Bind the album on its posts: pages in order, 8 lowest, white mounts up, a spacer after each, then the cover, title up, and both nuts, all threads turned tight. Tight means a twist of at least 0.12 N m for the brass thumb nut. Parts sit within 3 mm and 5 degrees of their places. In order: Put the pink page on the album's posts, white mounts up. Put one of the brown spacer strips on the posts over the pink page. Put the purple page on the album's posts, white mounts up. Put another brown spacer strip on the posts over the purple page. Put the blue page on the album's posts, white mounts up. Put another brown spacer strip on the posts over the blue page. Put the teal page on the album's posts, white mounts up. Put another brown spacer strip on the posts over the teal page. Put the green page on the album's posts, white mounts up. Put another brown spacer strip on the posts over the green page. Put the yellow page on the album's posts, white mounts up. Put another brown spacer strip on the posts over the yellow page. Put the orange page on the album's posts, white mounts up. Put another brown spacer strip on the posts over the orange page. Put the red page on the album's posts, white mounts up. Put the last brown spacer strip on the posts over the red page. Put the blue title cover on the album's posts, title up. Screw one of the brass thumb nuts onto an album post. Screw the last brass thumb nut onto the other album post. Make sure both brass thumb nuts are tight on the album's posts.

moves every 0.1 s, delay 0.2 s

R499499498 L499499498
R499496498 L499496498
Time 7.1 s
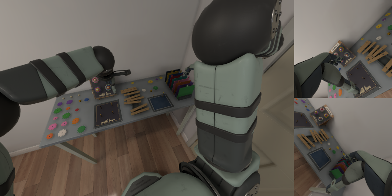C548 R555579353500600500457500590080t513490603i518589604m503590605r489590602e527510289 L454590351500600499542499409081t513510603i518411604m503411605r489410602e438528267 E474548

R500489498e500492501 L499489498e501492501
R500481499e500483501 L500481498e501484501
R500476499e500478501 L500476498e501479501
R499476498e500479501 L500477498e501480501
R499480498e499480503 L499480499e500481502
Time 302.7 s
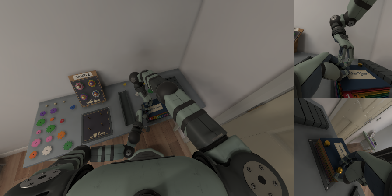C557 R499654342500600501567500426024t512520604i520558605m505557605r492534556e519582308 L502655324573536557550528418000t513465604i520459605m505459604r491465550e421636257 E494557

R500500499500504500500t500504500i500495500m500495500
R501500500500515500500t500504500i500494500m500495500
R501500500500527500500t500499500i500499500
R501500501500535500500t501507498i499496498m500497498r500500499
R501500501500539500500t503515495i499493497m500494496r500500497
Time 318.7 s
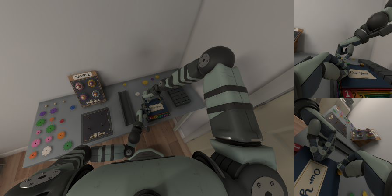C558 R499654342500600499400500510000t524543598i517545604m505548605r491536547e550550313 L502655324573536558550528418000t512464603i520459605m505457606r491465550e421636257 E494557

Rt495497501i499499500m500497499r500499502
R503499501t494493503i501501500m500501500r500499502 L501501499
Rt494486504i502508500m500508501r500499504
R503498502t493481504i502511500m500512501r500499504 L501502499
R504497502t493480504r500499504
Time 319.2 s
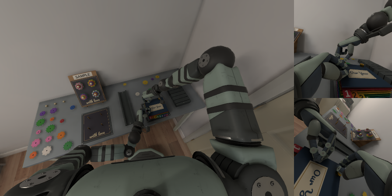C558 R499654342500600499400500509000t520538600i518549606m505548605r491535551e550550313 L502655324573536557550528418000t512464603i520459605m505457606r491465550e421636257 E494557

R505498503501500499500t491480503
R504499502501500500500t492485502
R502499501501500500500t498497500i501500499
R502499501501499500500t501503500
R502499501501492500500t502505500
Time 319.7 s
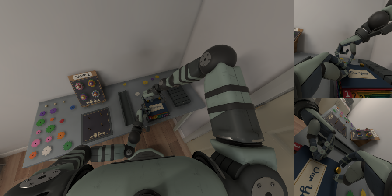C558 R500653343500600500400500510032t511514605i519559606m505559606r491533556e550549312 L502655324573536558550528418000t512464603i520459605m505457605r491465550e421636257 E494557

R502500501500483500500
R500501500500468500500t501502500
R499501499500455500500
R499501498500449500500
R500501498500449501500
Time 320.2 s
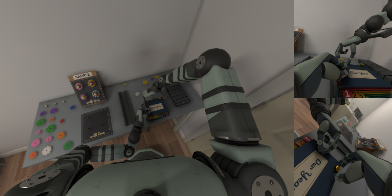C558 R500653344500600501403500477027t512519605i520559605m505559606r491533556e549552314 L502655324573536558550528418000t512464603i520459605m505457606r491465550e421636257 E494557

R501501498500451501500
R501501498500452500500
R501502498500452500500
R500502498500453500500
R501501498500463500500
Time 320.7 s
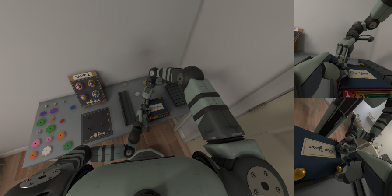C558 R500654343499600501458500409027t513519605i520559605m505559606r491533556e539569315 L502655324573536558550528418000t512464603i520459605m505457606r491465550e421636257 E494557

R501500498500474500500
R502500499501487500500m500501500
hold
R501500499500500499500
hold
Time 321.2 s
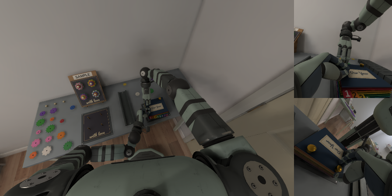C558 R500654343498600500507500400027t513519605i520559605m505559605r491533556e530582312 L502655324573536558550528418000t512464603i520459605m505457606r491465550e421636257 E494557

R501500499500500500500
R501499499t500502500i500499500m500498500
R501499499501500500500t500505500i500496500m500495500
Rt500505500
Rt500505500i500496500m500495500
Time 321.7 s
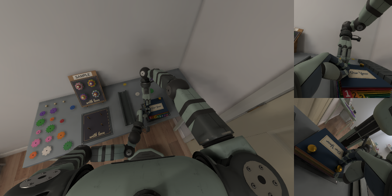C558 R500654343499600500507500400025t513520605i520558605m505558605r491533556e530582312 L502655324573536558550528418000t512464603i520459605m505457606r491465550e421636257 E494557

R501500498501500499500t500504500i500496500m500495500
Rt500504500i500496500m500495500
Rt500500499i500496500m500495500
Rt500500499i500496500m500495500
Ri499496500m500501500
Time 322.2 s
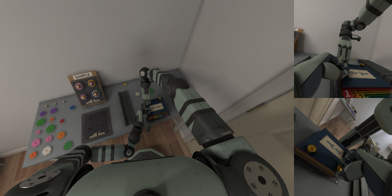C558 R500654343500600501507501400014t513525605i520552605m505550605r491533556e530581312 L502655324573536558550528418000t512464603i520459605m505457606r491465550e421636257 E494557

R501500500500500500500t501511497i499497499m500496498r500500499
Rt503529489i498489496m499489494r501500498
Rt506540477i496481490m499480488r501500497
Rt507541475i496478489m499479487
Rm499479487r500500497
Rt506540475
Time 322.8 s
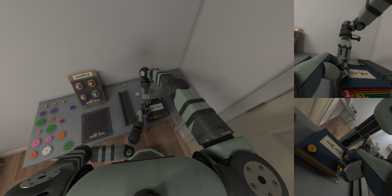C558 R500654344500600501507501400008t512528604i522550605m504548605r492533554e530582312 L502655324573536558550528418000t512464603i520459605m505457606r491465550e421636257 E494557

R502499498500502500500r500500498
R502499499500506500500r500500498
R502499499500515500500
R502499499501522500500t507540474i496478489r500500498
R501499499501522500500
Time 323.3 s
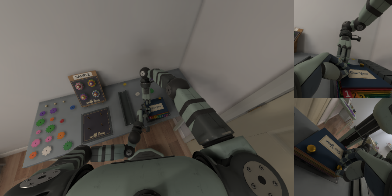C558 R500654343500600500504500400008t512528604i520550605m504547605r492533551e530581312 L503655324573536557550528418000t512464603i520459605m505457606r491465550e421636257 E494557

R501499499500517499500
R501499500500510499500t511540474r500501499
R501499500501504500500
hold
hold
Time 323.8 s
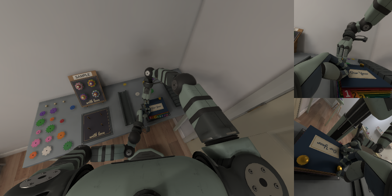C558 R500655343500600500474500403008t508528604i519549605m505548605r492534548e535577314 L502655324573536558550528418000t512464603i520459605m505457606r491465550e421636257 E494557

R501499500501507499500t513540474r499501499
R501499500501513499500
R501499500501517500500
R501499501500517500500t515541473i497480490r500501499
R501499501500511500500
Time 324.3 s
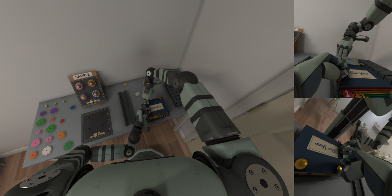C558 R500655343500600501465501406007t506528603i519548604m505548605r491535547e536574315 L502655324573536558550528418000t512464603i520459605m505457606r491465550e421636257 E494557

hold
Rt515536477i496482491
hold
Rt516532480m498480488
Rt513514492i499491495m499489493r500499502
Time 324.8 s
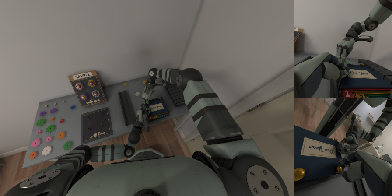C558 R500655343500600500451500413000t501535600i520547604m506548604r491536546e539571315 L502655324573536558550528418000t512464603i520459605m505457606r491465550e421636257 E494557

Rt508489506i501506501m500502499r500498505
Rt506472510i502515502m499511501r501497506
Rt505469511i501515502m498511502r501498506
Rt503471509i500511501m499508501r500500505 L500502499
Rt506468508i500504500m499504500
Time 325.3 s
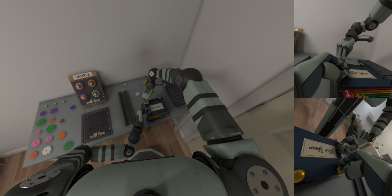C558 R500654343500600500451500413000t505547595i520551604m508552605r491534551e538571315 L502655325573536558550528418000t512464603i520459605m505457606r491465550e421636257 E494557

Rt508465508
Rt512474503i500499500
Rt504497500
Rt499508499
Rt497511499i500499500
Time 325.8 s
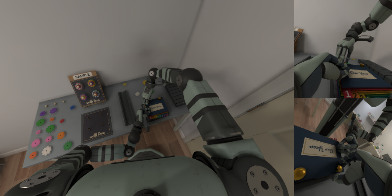C558 R500654344500600500451500413037t514510605i520560605m506559605r492534556e538571315 L502655324573536558550528418000t512464603i520459605m505457605r491465550e421636257 E494557

R501499499501500500500i500499500
hold
Rt499502500
R500499498
R500499498500499500500
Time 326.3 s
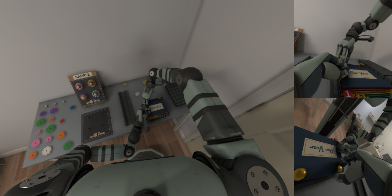C558 R501654344500600501451501413028t513518604i520559605m506559605r492534556e538570315 L502655324573536558550528418000t512464603i520459605m505457606r491465550e421636257 E494557

R501499498500496500500
R501499499500493500500
Ri500501500
hold
hold
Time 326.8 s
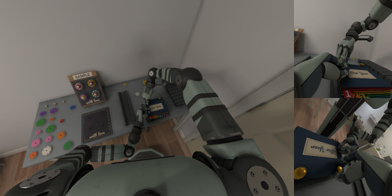C558 R501654343500600501455501411027t513520604i520559605m506559605r492534556e538571315 L502655324573536558550528418000t512464603i520459605m505457606r491465550e421636257 E494557

Rt500502500i500496500m500497500
R500500499t500504500i500495500m500496500
R500501499i500495500m500496500
Rt500504500i500495500m500496500
Rt500503500i500495500m500496500
Rt500503500i500495500m500496500
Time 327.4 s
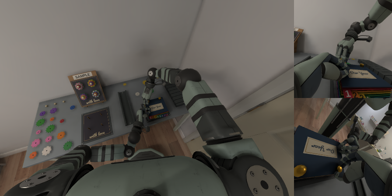C558 R501654343500600501457501410019t513523604i520555605m506555605r492534556e537572315 L502655324573536558550528418000t512464603i520459605m505457606r491465550e421636257 E494557

Rt500498500i500494500m500496500
Rt500498500i500494500m500496500
Ri500499499m500495500
R502501500500500500500t501517495i498491496m499493497r500500499
R502501500t504533485i496484492m499486492r500500497
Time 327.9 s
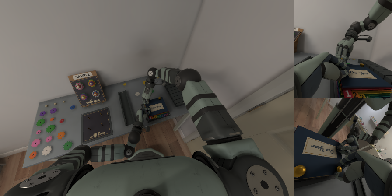C558 R500654343500600501457501410015t513522604i521549606m506550605r492534556e537572315 L502655324573536558550528418000t512464603i520459605m505457606r491465550e421636257 E494557

Rt506542475i495478489m498481487
Rt506540476
Ri496478488r500500498
Ri495479489m498480487r500500498
Rr500500498
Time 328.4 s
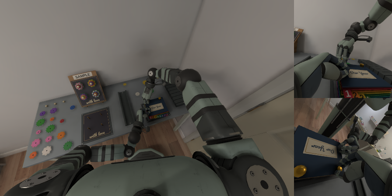C558 R501654343500600501457500410009t513526604i520548605m506549605r492534552e538572315 L502655324573536558550528418000t512464603i520459605m505457606r491465550e421636257 E494557

R501500500500505500500
R500500500500512500500r500500498
R500499500501520500500
R500499500501525500500
R500500500501523500500r500501498
R500499500501517500500i495482490
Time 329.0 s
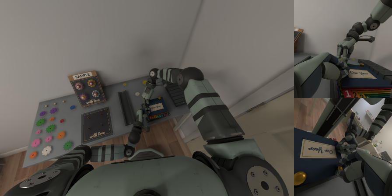C558 R501655343500600500443500418008t512527604i521546604m504549605r492534549e539569315 L502655324573536558550528418000t512464603i520459605m505457606r491465550e421636257 E494557

R500499500500510500500
R500499501500504500500
Rt512539476r500501499
R499499501
R499499501501501500500
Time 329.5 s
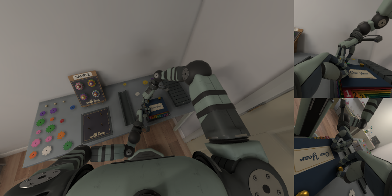C558 R501655343500600500424500435008t507527603i520546604m504550605r492535548e542563315 L502655325573536558550528418000t512464603i520459605m505457606r491465550e421636257 E494557

R499499501501506500500
R499499501501511499500t514539476m500478487
R499499501501514499500e506490500
R499499501500514500500
R499499501500510500500
hold
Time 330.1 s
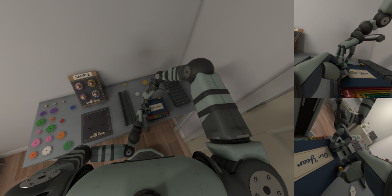C557 R501655343500600500417501445008t506528603i519545604m504551605r491536547e543560315 L502655325573536558550528418000t512464603i520459605m505457606r491465550e421636258 E494557

Rt517538475i496482490m499477486
hold
Rt515532484i497486493m499482490
R499499501t505511497i498496498m499493497
R499498501t499499500i499500500m499500500
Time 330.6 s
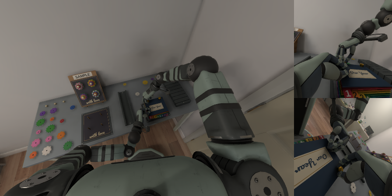C558 R501655343500600500412500452007t506529602i520544604m505552605r491536547e545559315 L502655325573536558550528418000t512464603i520459605m505457606r491465550e421636257 E494557

Ri500500499m499500500
R499498501501500500500t500499500m499500500
Rt501499500i500500499m500501500
Rt501497500i500502500m500502500
Rt503493501i500508501m500507500r500499502
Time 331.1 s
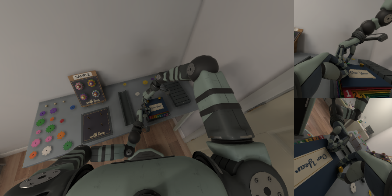C558 R501654343500600500412500452012t504526603i520548604m504553605r491536547e544558315 L502655325573536558550528418000t512464603i520459605m505457606r491465550e421636257 E494557

R499497501t505492501i500513500m500511499r500498505
R501491500500499500500t506494501i500514500m501507500r500498507
R505485500500497500500i499507500m501502500r500499505
R515484503500491500500t503499501i500501501m500498501r500500504
R525488506500485500500
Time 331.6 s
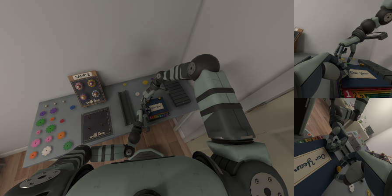C558 R501652344500600501413501451031t510518604i520562605m505563605r492534552e545557314 L502655324573536558550528418000t512464603i520459605m505457606r491465550e421636257 E494557

R533495509500481500500m500499500
R535500510500481500500i500499500
R533504509500483500500
R529506507500487500500
R519506504500498500500t501500500
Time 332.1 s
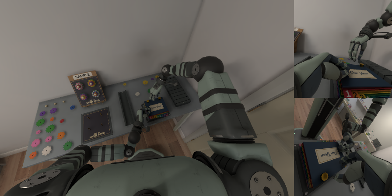C558 R515648348500600501430501429031t512517605i520561606m505561605r492534555e549559315 L502655324573536558550528418000t512464603i520459605m505457606r491465550e421636257 E494557

R508506502500510500500
R502504499500514500500
R500503499500512500500
R499501499500507500500
hold
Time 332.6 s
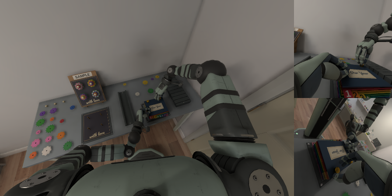C558 R522651349500600501425500433031t513518605i520561606m505561605r492534555e554563315 L502655324573536558550528418000t512464603i520459605m505457606r491465550e421636257 E494557

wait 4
R499499499
hold
hold
hold
R500502500t500504500i500496500m500497500
R500505500t500506500i500494500m500495500
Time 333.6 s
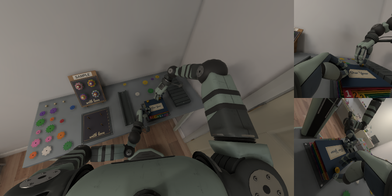C558 R522652350500600501423500436031t513518605i520561606m505561605r492534555e555562315 L502655324573536558550528418000t512464603i520459605m505457606r491465550e421636257 E494557

R501507500i500494500
R501506500t500505500i500494500m500495500
Rt500505500i500494500m500495500
Rt500505500i500494500m500495500
R500500499t500505500i500493500m500495500
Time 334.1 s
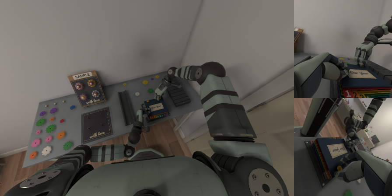C558 R522654350500600500423500436017t513524605i520553606m505555605r492534555e555565316 L502655324573536558550528418000t512464603i520459605m505457606r491465550e421636257 E494557

Rt500500499i500499499m500495500
Rt501511496i499493497m500496498
Rt503528488i497486494m499489494r500500498
Rt506541476i495478490m499483489
Rt506542473i495477489m499481489r500500497
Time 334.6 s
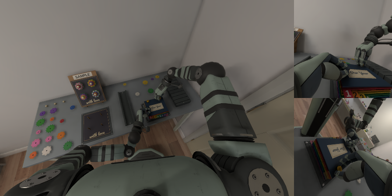C558 R522654350500600500423500436011t513526604i521550605m505550605r492534555e555565316 L502655324573536558550528418000t512464603i520459605m505457606r491465550e421636257 E494557

Rt507542473m500481489
R499500498501501500500i494476488r500500498
R499500498501503500500r500500498
R500500499500506499500r500500498
R500499499500514499500
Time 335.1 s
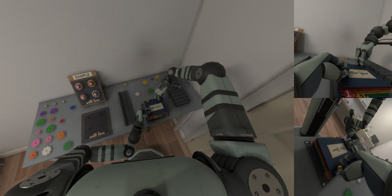C558 R522654350500600501422500437008t513528604i521549605m504549604r492534551e555565316 L502655324573536558550528418000t512464603i520459605m505457606r491465550e421636257 E494557

R500499499501522499500r500501498
R500500499501528500500
R500499500500529500500
R500499500500525499500t513541473i494480489r500501498
R500499500501518499500m500480488
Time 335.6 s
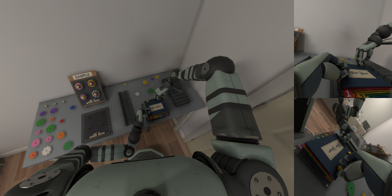C558 R522655350500600501405500467006t507529604i521546605m504550605r492535549e558559315 L502655324573536558550528418000t512464603i520459605m505457606r491465550e421636257 E494557

R500499500501510499500
Rt518539474m500478486r500501499
hold
hold
R499498500t511522491i496490495m500488494
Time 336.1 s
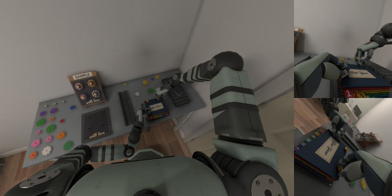C558 R522655350501600501401501489005t504531602i521545604m504551605r491536546e560554314 L502655324573536558550528418000t512464603i520459605m505457606r491465550e421636257 E494557

Rt500501500i500500501m501500500r500499500
R500497500t500499500i500501500m501501500
hold
Rt501500499i500500499m500500499
Ri500500499
Rt502495500i500504499m499503499r500500501
R499498499t506490502i499510500m499508500r500499504
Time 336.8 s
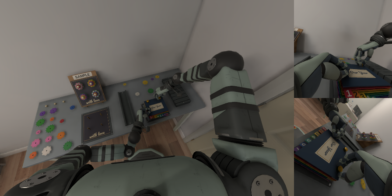C558 R522654350501600501401501489010t503528603i522548605m505554605r492536546e560554313 L502655324573536557550528418000t512464603i520459605m505457606r491465550e421636257 E494557

R499493499t507489502i499514500m500511500r500499504 L499498499
R501486499t506497501i498507500m501503500r500499505 L499492499t501498500
R506473500t504497500i498503500m501502500r500499505 L498485498t500504501i501495501m500496500r500500501
R513462503t502495500i499503500m500503500 L497480497t500516502i501483502m501483501r500501503
R524458506t502491500i499507500m500508500r500500503e521477488 L492478495t500524500i501478501m500476500r500501505
